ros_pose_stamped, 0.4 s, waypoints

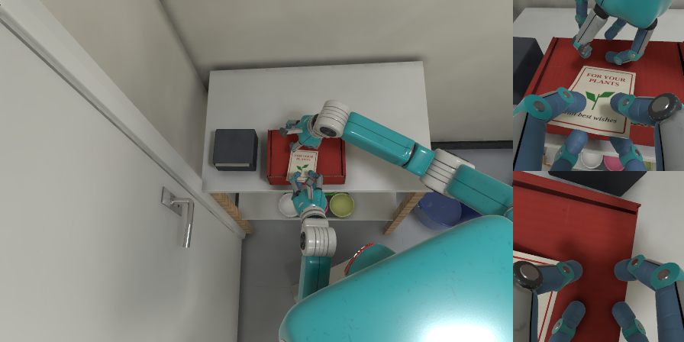R 542 -13 105, 34 32 -89, 54 -84 -9, 39, tips 0 -27 123, 26 0 123, 0 26 123, -26 0 123. L 412 28 133, 83 -23 -51, 12 -82 56, 31, tips 0 22 123, 23 0 123, 0 -22 123, -23 0 123. Base. Camera 92 137 1228, 34 0 -94, -40 -90 -14
right_pose: {position: {x: 0.5419, y: -0.0126, z: 0.1052}, orientation: {x: -0.935, y: -0.263, z: -0.212, w: 0.110}}
right_gripper: {position: 0.0395}
right_thumb: {thumb_x: 0.0000, thumb_y: -0.0267, thumb_z: 0.1228}
right_index: {index_x: 0.0264, index_y: 0.0000, index_z: 0.1230}
right_middle: {middle_x: 0.0000, middle_y: 0.0262, middle_z: 0.1227}
right_ring: {ring_x: -0.0257, ring_y: 0.0000, ring_z: 0.1231}
left_pose: {position: {x: 0.4125, y: 0.0277, z: 0.1332}, orientation: {x: 0.847, y: 0.189, z: 0.438, w: 0.233}}
left_gripper: {position: 0.0312}
left_thumb: {thumb_x: 0.0000, thumb_y: 0.0223, thumb_z: 0.1231}
left_index: {index_x: 0.0226, index_y: 0.0000, index_z: 0.1235}
left_middle: {middle_x: 0.0000, middle_y: -0.0223, middle_z: 0.1230}
left_ring: {ring_x: -0.0225, ring_y: 0.0000, ring_z: 0.1230}
base: {forward: 0.0000, left: 0.0000, turn_left: 0.000}

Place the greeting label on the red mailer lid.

right_pose: {position: {x: 0.5365, y: -0.0302, z: 0.1228}, orientation: {x: -0.934, y: -0.268, z: -0.211, w: 0.111}}
right_gripper: {position: 0.0392}
right_thumb: {thumb_x: 0.0000, thumb_y: -0.0263, thumb_z: 0.1228}
right_index: {index_x: 0.0263, index_y: 0.0000, index_z: 0.1229}
right_middle: {middle_x: 0.0000, middle_y: 0.0263, middle_z: 0.1227}
right_ring: {ring_x: -0.0347, ring_y: 0.0000, ring_z: 0.1248}
left_pose: {position: {x: 0.4141, y: 0.0289, z: 0.1335}, orientation: {x: 0.856, y: 0.146, z: 0.425, w: 0.254}}
left_gripper: {position: 0.0179}
left_thumb: {thumb_x: 0.0000, thumb_y: 0.0152, thumb_z: 0.1231}
left_index: {index_x: 0.0146, index_y: 0.0000, index_z: 0.1236}
left_middle: {middle_x: 0.0000, middle_y: -0.0145, middle_z: 0.1235}
left_ring: {ring_x: -0.0159, ring_y: 0.0000, ring_z: 0.1231}
base: {forward: -0.0001, left: 0.0000, turn_left: 0.000}
